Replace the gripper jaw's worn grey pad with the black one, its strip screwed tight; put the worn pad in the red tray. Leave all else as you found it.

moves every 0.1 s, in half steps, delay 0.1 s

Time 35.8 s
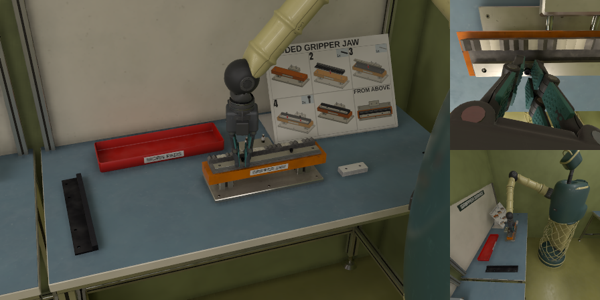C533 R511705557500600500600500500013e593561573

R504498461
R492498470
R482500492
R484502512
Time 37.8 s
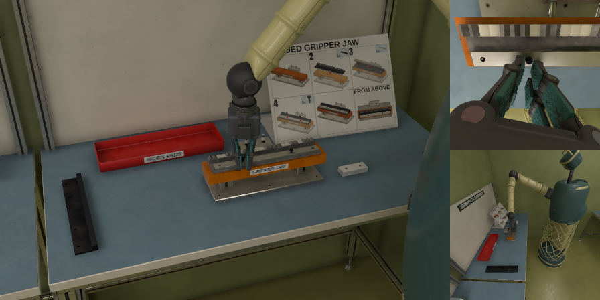C533 R511705551500600500600500501012e591560571

R493500540
R502500529
R510498506
R511498476
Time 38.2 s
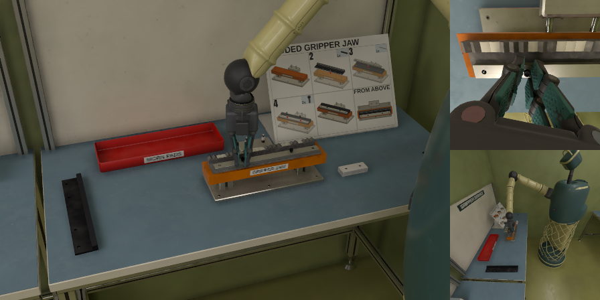C533 R510705557500600500600500500013e593561573

R506498462
R493500473
R482500494
R484500521
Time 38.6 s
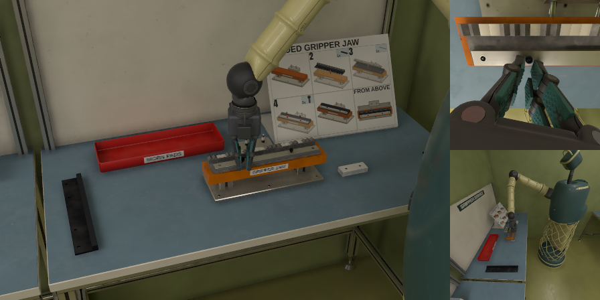C533 R511705551500600500600500501012e591559571

R492500537
R502500529
R510498506
R512498479
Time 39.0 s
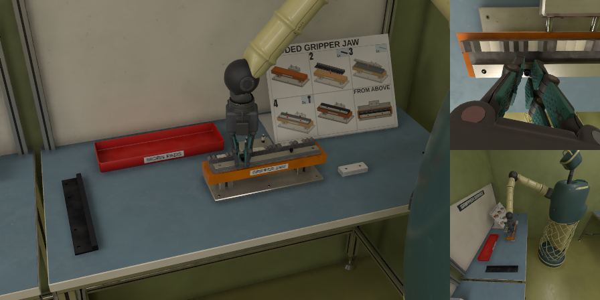C533 R511705557500600500600500500013e593561573

R506498462
R493500473
R482500492
R485500510
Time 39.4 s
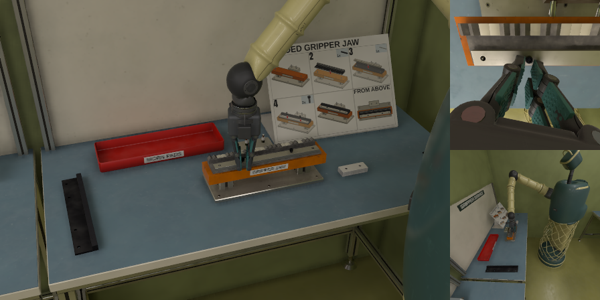C533 R511705551500600500600500501012e591560571

R491500520
R496500514
R501500503499500502486
hold
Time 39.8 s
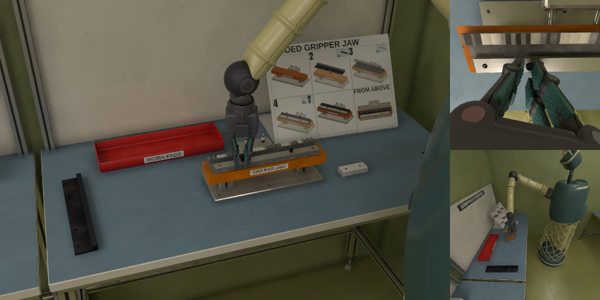C533 R510705554501600500600499500013e591561572

hold
R496498500
hold
R497496501
R497494501
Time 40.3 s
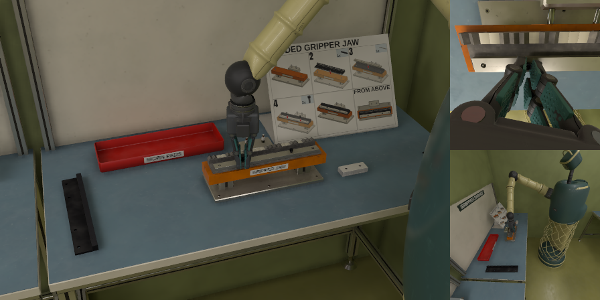C533 R511705554501600499600499500009e592561572

hold
hold
hold
hold
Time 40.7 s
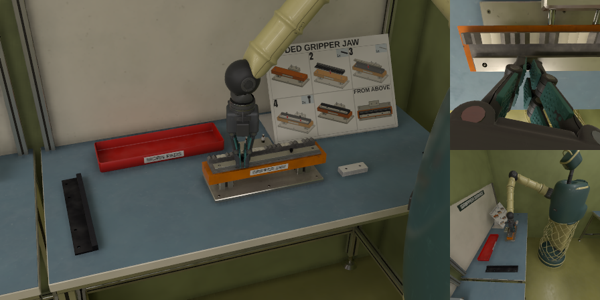C533 R511704554500600499600500500009e592561572

hold
R500498500502500501511
hold
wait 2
R500494500
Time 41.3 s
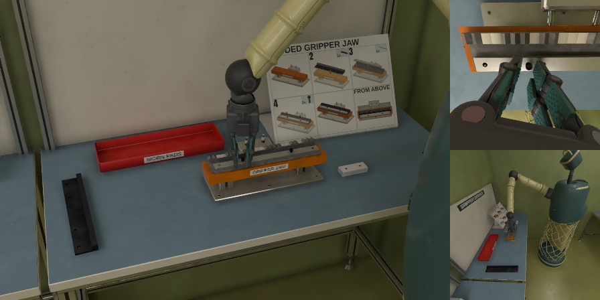C533 R511704554500600500600500500020e592560572

R500482500
R501474498503494499500
R503474499505486499500
R505480503509478501500
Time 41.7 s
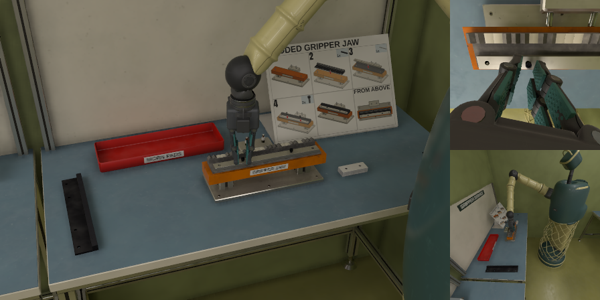C533 R511701554500600501600500502020e594558572

R507486504512470503500
R509492505512466503509
R509492505514466504500
R510494506514466504500
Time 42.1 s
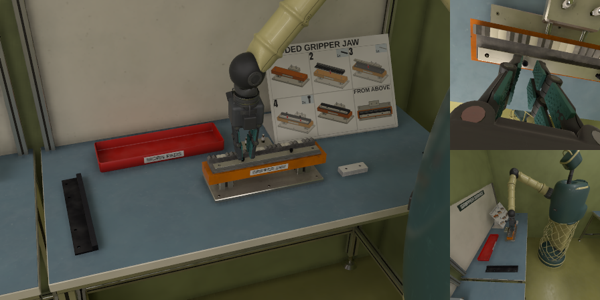C533 R512698555498600509597500522020e595554570

R511498504514466504500
R509498505515466506500
R509498505514466508500
R509498505512466507500
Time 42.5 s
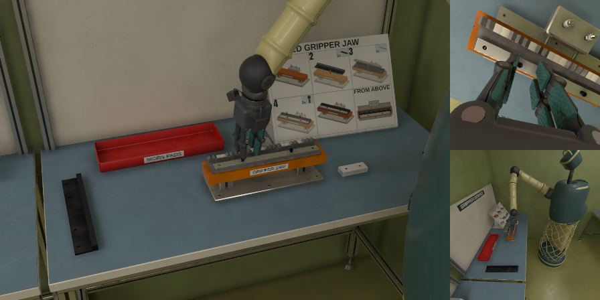C533 R514697557490598518588500547029e596549567

R509496505511466509500
R509496505511466509500
R509498505510466510500
R509498505510466510500
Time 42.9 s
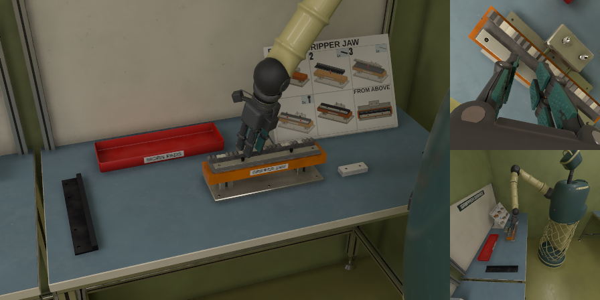C533 R516696558479595523573500568029e599547567

R509498505509466512500
R508496502506464513500
R510496503506466513500
R509498505506466513500
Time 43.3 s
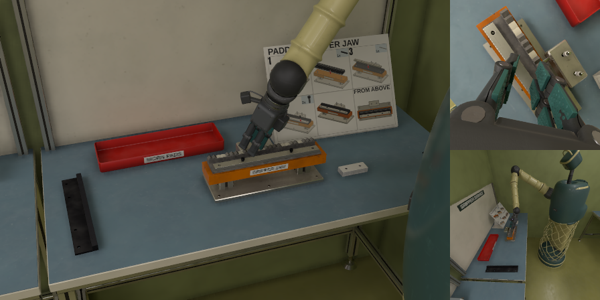C533 R518696559465591521553500585029e609550572

R509498505506466513500
R508498502505466515500
R508498502504466514500
R511498504503466515500
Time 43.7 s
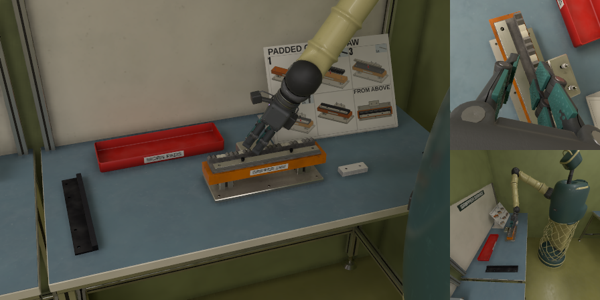C533 R520695560451586515529500596029e623555578

R509496505503466515500
R510496503501466514500
R508496502498466515500
R508498502498466515500
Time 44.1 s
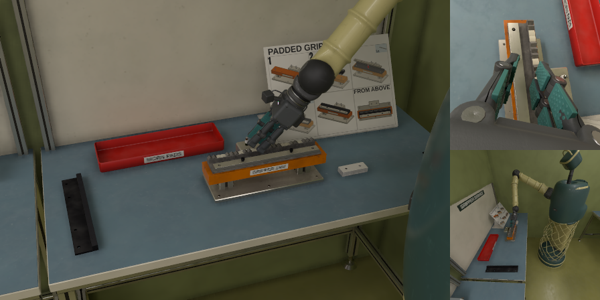C533 R522695561440580502503500600029e636561582

R510498503498466515500
R510498503497468512500
R506498501497474510500
R503498502498484508500
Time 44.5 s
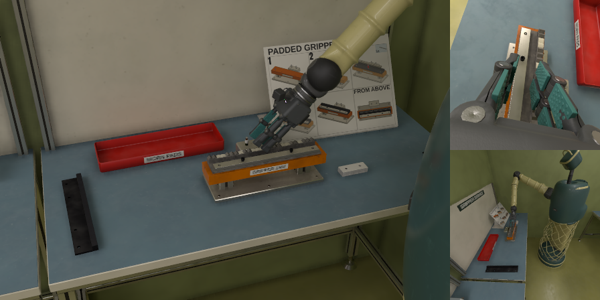C533 R524695562433573485478500598029e645566584

hold
R501498498500498500500
hold
hold
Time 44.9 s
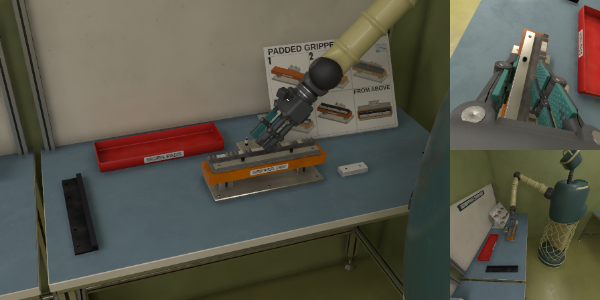C533 R525694562432571479471500596029e647568585

R498510496
R499522497
R503534499
R502540501
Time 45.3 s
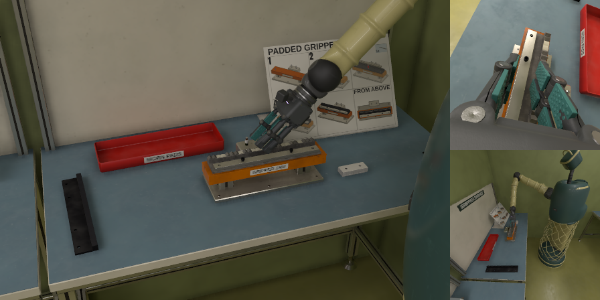C533 R525697562433571479470500596029e647570585

R501534498
R502526497
R499512497
hold
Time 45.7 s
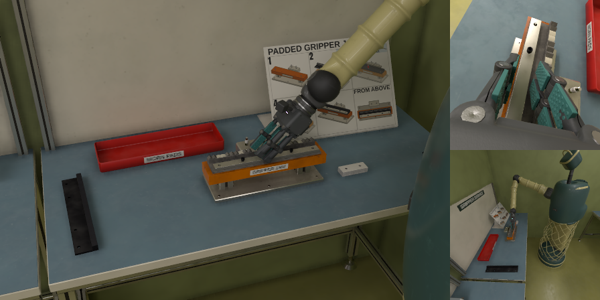C533 R525704562433571479471500596029e647577588

hold
R500502500500500500471
hold
hold
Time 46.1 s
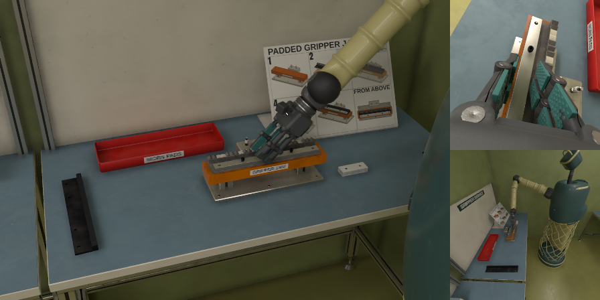C533 R525704562433571479471500596028e647578588

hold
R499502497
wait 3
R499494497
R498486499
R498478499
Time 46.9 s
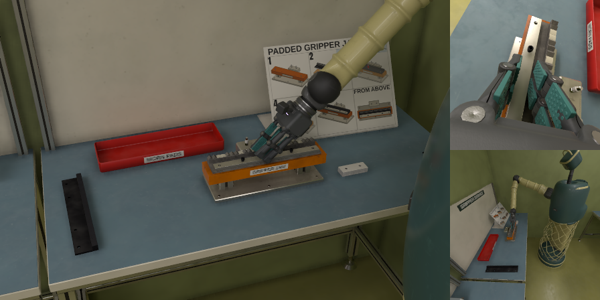C533 R525704562432571479470500596022e647578588

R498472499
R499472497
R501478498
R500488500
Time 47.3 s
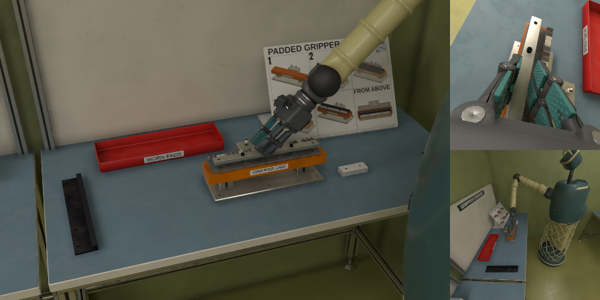C533 R525699562432571479471500596022e647572586

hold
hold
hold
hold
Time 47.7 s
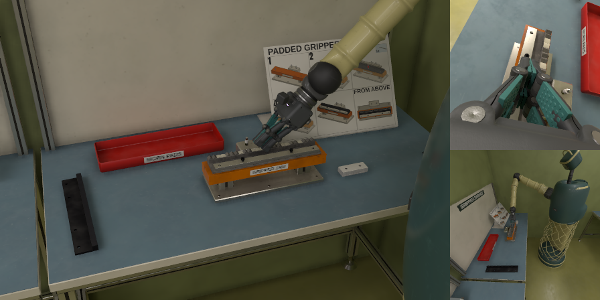C533 R525698562433571479471500596000e647571586

R499492497500502500526
R498484499501506498500
R495484497502516492500
R491490495503526488500
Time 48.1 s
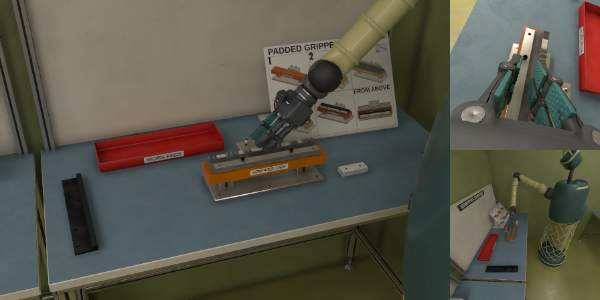C533 R525696562433572482474500597026e647569585

R491496492502532485500
R490498494502536485500
R490500494502536485500
R491502495502536485500
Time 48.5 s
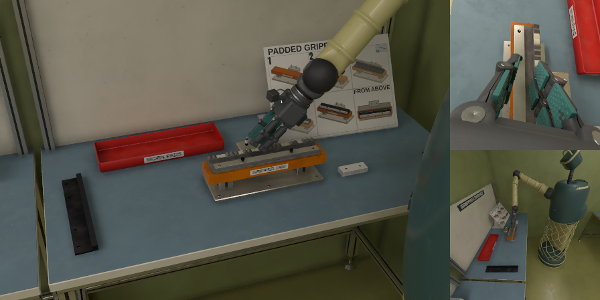C533 R523695561438579499499501600026e640563583

R490500494499534486500
R490500494497534485500
R491500495497536485500
R491500495496536486500
